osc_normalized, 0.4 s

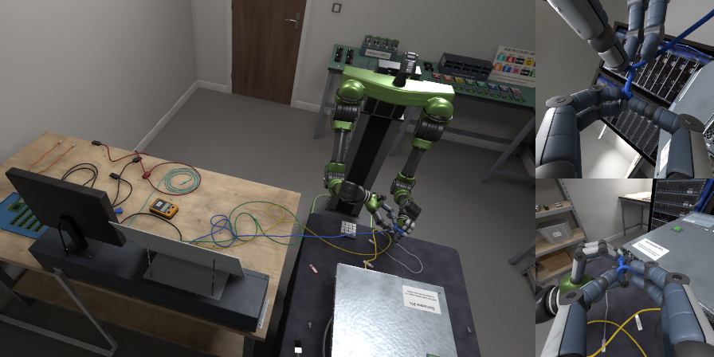R 667 62 1081, 50 79 -35, 84 -54 0, 16, tips 0 -17 145, 12 16 147, -12 16 147. L 696 116 1073, 82 -19 55, 47 -34 -82, 7, tips 0 13 129, 12 -11 129, -12 -12 130. Base. Camera 1595 -337 2107, -70 -12 -70, -25 96 8

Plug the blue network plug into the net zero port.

[0.010, 0.028, -0.021, 0.044, -0.006, -0.027, 0.73, 0.000, 0.000, 0.000, 0.000, 0.000, 0.000, 0.000, 0.000, 0.000, 0.000, 0.002, 0.000, 0.000, 0.000, 0.000, 1.00, 0.000, 0.000, 0.000, 0.000, 0.000, 0.000, 0.000, 0.000, 0.000, 0.000, 0.000, 0.000]
